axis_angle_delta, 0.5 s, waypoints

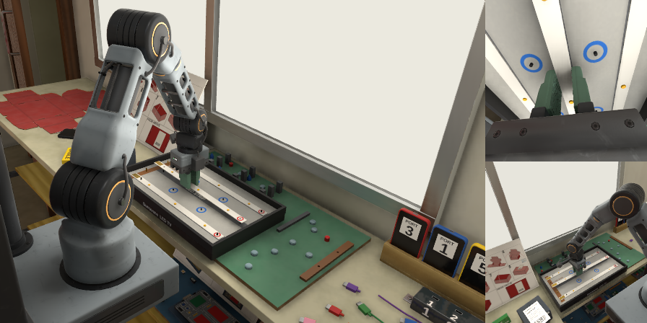R 421 179 65, 0 0 -100, 100 0 0, 18. Base. Camera -227 -667 698, 63 62 -47, 72 -69 6

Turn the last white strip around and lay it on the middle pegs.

position: 0.0 0.0 -0.5; rotation: -0.69 -0.31 0.65 0.9; gripper: 0.0
base: 0.0 0.0 0.0
